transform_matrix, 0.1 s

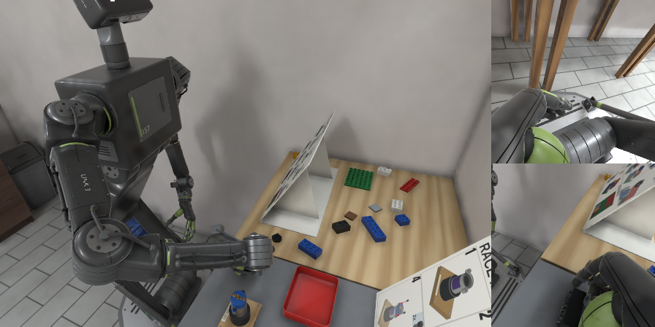R 411 -142 805, -35 2 -94, 7 100 0, 40, tips 15 9 125, 15 84 126, 7 43 72, -10 40 62, -22 39 56. L -9 111 556, -35 -70 -63, -94 27 21, 96, tips 15 12 123, 21 -106 124, 4 -106 125, -12 -107 122, -28 -104 102. Base. Camera 621 -651 1464, -30 80 -53, 94 33 -4
right matrix: -0.935 0.070 -0.347 0.411 0.067 0.998 0.022 -0.142 0.348 -0.003 -0.938 0.805; gripper: 0.040; thumb: 0.015 0.009 0.125; index: 0.015 0.084 0.126; middle: 0.007 0.043 0.072; ring: -0.010 0.040 0.062; little: -0.022 0.039 0.056
left matrix: -0.021 -0.938 -0.347 -0.009 -0.662 0.273 -0.698 0.111 0.749 0.215 -0.627 0.556; gripper: 0.096; thumb: 0.015 0.012 0.123; index: 0.021 -0.106 0.124; middle: 0.004 -0.106 0.125; ring: -0.012 -0.107 0.122; little: -0.028 -0.104 0.102
base: 0.000 0.000 0.000

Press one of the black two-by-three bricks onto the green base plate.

right matrix: -0.967 0.072 -0.245 0.412 0.071 0.997 0.014 -0.142 0.245 -0.004 -0.970 0.831; middle: 0.007 0.043 0.074; ring: -0.010 0.040 0.064; little: -0.021 0.039 0.057
left matrix: -0.022 -0.938 -0.346 -0.009 -0.662 0.273 -0.698 0.111 0.749 0.214 -0.627 0.556; ring: -0.013 -0.107 0.122
